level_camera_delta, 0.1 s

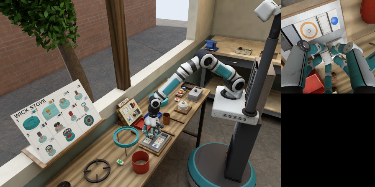R 17 986 987, -14 96 -22, -95 -7 31, 38, tips 0 -29 146, 21 -7 143, 13 17 143, -17 24 147, -23 -7 143. Base. Camera 1056, -3 54 84, 100 5 0

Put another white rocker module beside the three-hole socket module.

R500502500500500500485t500506497i500500500m500500500r505490496l500500500 B500500500
